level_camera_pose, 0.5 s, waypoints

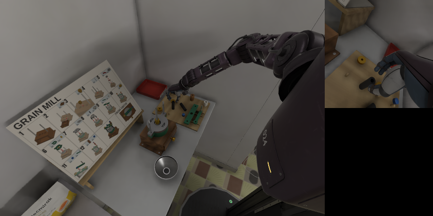R 36 652 653, -3 100 -6, -87 0 49, 31, tips 13 17 105, 20 60 105, 6 61 105, -8 34 56, -18 33 50. Base. Camera 742, -3 74 67, 100 4 0
R509663413497600494413500549031t500500500i500500500m500500500r500500500l500500500 B500500500

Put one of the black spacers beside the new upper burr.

R509669413498600496413500549031t500501500
